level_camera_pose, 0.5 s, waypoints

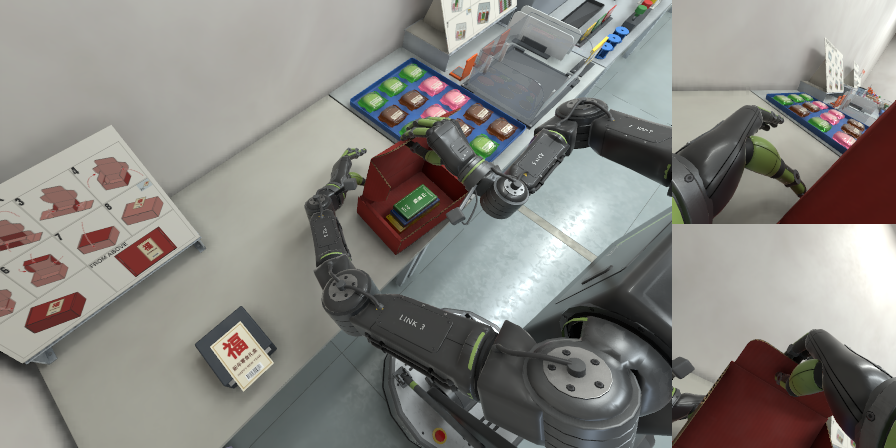R 155 549 508, -56 53 63, -36 -85 40, 0, tips 15 40 123, 21 53 125, 4 52 126, -13 51 123, -28 55 110. L 93 763 594, 78 49 39, 31 23 -92, 96, tips 14 12 122, 21 -104 125, 4 -106 125, -13 -107 121, -28 -104 102. Base. Camera 1597, 0 87 48, 100 0 0
R539637377444553563464415540000t500500500i500500500m500500500r500500500l500500500 L523691399578549539531523408096t500500500i500500500m500500500r500500500l500500500 B500500500

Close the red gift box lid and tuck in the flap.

R539649377436521574486402516000t502517493i499491496m501491495r502492496l501498500 L523691399577550539532523408096t501505498i500498500r500501500
